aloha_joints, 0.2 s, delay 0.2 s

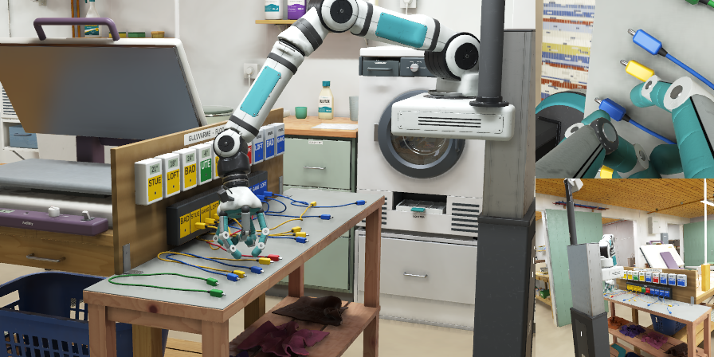R joints -43 66 80 40 41 59, 427 486 49, -29 31 -91, 60 -68 -42, 39, tips 0 28 100, 20 -6 147, 16 22 108, -16 22 108, -20 -6 146. Torso joints 831. Base. Camera -346 2206 562, 38 -91 -18, -92 -38 0
[-0.747, 1.146, 1.403, 0.701, 0.716, 1.024, 0.25, 0.000, 0.028, 0.100, 0.020, -0.006, 0.147, 0.016, 0.022, 0.108, -0.016, 0.022, 0.108, -0.020, -0.006, 0.146, 0.831, 0.000, 0.000, 0.000]

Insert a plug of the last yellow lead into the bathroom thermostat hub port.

[-0.748, 1.176, 1.356, 0.624, 0.790, 0.917, 0.24, 0.000, 0.028, 0.100, 0.020, -0.006, 0.147, 0.016, 0.022, 0.108, -0.016, 0.022, 0.108, -0.019, -0.006, 0.146, 0.831, 0.000, 0.000, 0.000]
